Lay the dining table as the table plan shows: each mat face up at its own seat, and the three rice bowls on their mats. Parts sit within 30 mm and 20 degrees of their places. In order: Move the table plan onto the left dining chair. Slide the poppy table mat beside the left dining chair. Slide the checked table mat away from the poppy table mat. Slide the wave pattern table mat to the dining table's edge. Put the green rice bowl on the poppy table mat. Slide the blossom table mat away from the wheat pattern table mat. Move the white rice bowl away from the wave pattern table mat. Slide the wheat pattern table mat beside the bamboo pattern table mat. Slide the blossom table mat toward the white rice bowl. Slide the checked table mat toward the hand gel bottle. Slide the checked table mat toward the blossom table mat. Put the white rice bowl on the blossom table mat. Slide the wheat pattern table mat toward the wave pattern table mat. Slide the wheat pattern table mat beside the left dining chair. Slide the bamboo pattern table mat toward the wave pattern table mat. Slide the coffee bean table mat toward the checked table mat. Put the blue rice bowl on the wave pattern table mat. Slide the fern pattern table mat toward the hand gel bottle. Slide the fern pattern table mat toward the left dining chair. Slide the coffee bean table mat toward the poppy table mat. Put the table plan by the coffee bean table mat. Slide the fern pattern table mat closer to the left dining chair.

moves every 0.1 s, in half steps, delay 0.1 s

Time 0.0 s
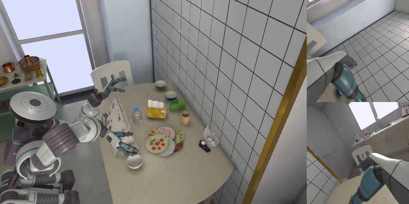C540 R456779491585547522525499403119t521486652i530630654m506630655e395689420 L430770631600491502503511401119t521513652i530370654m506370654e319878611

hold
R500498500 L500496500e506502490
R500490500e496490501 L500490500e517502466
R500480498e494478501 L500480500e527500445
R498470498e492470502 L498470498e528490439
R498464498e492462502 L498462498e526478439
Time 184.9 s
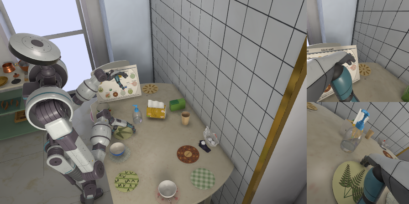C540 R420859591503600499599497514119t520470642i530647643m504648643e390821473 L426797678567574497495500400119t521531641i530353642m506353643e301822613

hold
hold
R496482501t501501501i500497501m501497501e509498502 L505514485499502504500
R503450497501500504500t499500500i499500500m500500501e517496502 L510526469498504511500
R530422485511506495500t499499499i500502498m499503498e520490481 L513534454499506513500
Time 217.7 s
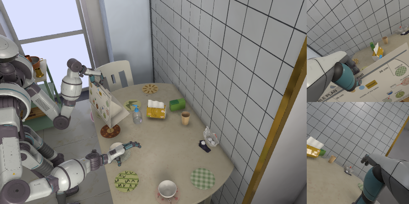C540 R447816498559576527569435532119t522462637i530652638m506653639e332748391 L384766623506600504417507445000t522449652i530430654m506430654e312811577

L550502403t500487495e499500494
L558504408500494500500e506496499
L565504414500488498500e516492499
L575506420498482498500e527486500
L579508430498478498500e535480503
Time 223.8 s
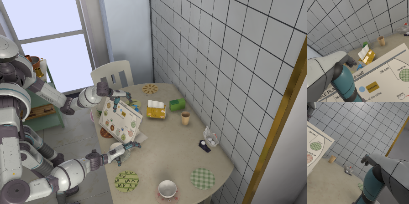C540 R447817498559576527569435532119t522462637i530652638m506653639e332748391 L428797601505600505428507430119t522523647i530360649m505360649e317808616

Lt498512492i500490491m500490492
Lt500511490i500492492m500490491
Lt501510491i500491491m500490491
Lt501507494i500492493m500492493
Lt501505496m500495496
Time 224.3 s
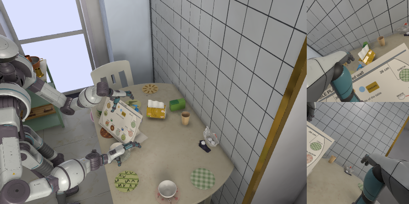C540 R447817498559576527569435532119t522462637i530652638m506653639e332748391 L428797601505600505428507430119t521541634i530343633m505343634e317808616

Lt500503497
hold
L500496500t500494504i500502502m501502502
L500470500t500491509i500506505m501506505
L500436502502502498500t500488510i500509508m500509508
L502408520503512487500t500495505i500505505
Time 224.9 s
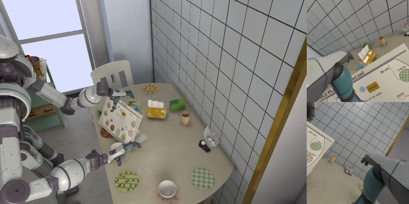C540 R447817498559576527569435532119t522462637i530652638m506653639e332748391 L428793601505600505428507430119t521537637i530344635m506344636e320806616

L504400544505524476500t500497502i500505504m500505504e501486559
L504412575511536465500i500505504m500505504
L506430593515546456500
L507456605521552456500t500499501m500502502
L510468610528552459500t500501500
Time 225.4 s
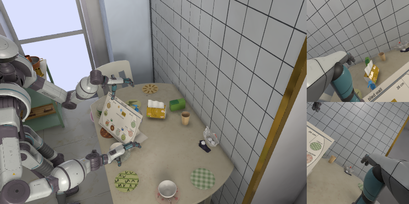C540 R447817498559576527569435532119t522462637i530652638m506653639e332748391 L431771617533594509417533455119t522532641i530353642m506352643e309805639

L513484616534552470500t500499501i500503502m500502501e393468656
L516496621537554484500t500501499i500500501m500501500e406440662
L522502628537556500500t500499500i500501501e439422640
L525504632532556516500i500499499m500499500e471400629
L528522629525554531500m500499500e498380621
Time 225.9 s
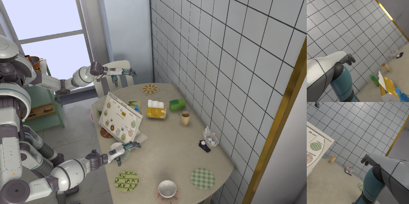C540 R447816498559576527569435532119t522462637i530652638m506653639e332748391 L436767647551584516414550511119t522532641i530354643m506354643e292789675

L527546623517550541500e521380598
L523574604507542543500e534414554
L517600580501534541500
L512620557497526533500
L511624543495520526500
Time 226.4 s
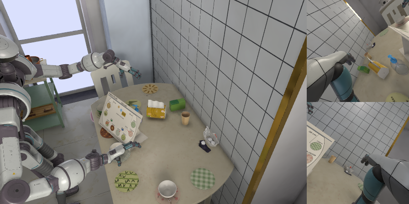C540 R447817498559576527569435532119t522462637i530652638m506653639e332748391 L440786673525596511414517549119t522531642i530353642m506353643e299771688

L507630533494514520500
L506630529495512515500
L506632525495510515500
L507630523497510515500
L505622521497510513500
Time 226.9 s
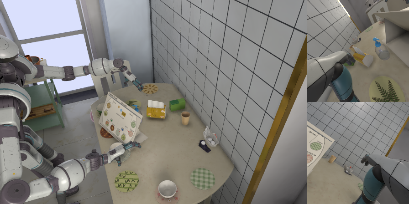C540 R447817498559576527569435532119t522462637i530652638m506653639e332748391 L442819680510599503419506559119t522531642i530353642m506353643e308774680

L504610520497510513500
L504590518498508511500
L505574513500506508500
L502548508
L500518502500500502500
